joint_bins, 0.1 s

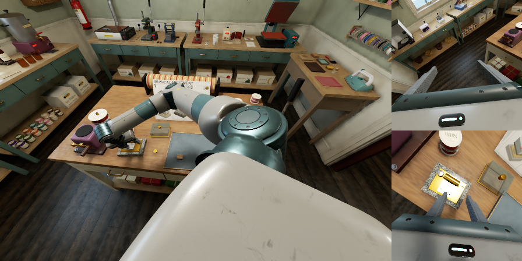R joints 66 32 -90 94 -131 90 101, 644 -242 92, 21 -32 -93, -59 -79 14, 60. L joints -23 71 77 142 -96 93 24, 412 507 556, 81 4 -58, -7 -99 -16, 128. Torso joints 930. Base. Head -59 51. Camera 94 -63 770, 32 -54 -78, -86 -51 0

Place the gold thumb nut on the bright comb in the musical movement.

130 139 125 135 140 118 88 120 128 128 128 128 128 128 128 255 128 128 128 128 128 128
